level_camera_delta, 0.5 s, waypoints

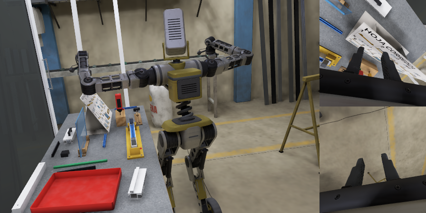R 364 373 2019, 7 97 24, -15 -23 96, 37. L -521 374 1695, -13 99 10, -55 -16 82, 38. Base. Camera 1436, -2 31 95, 100 8 0

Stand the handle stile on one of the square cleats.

L400511437503453488500 B500500500
